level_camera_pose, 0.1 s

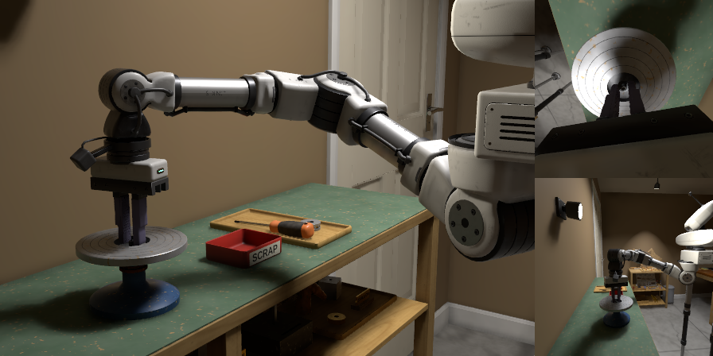R -212 293 968, 0 100 -1, -92 0 40, 16. Base. Camera 405, 0 21 98, 100 1 0
R447573492500600499408500540016 B500500500

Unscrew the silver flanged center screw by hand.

R447573492499600500441500581016
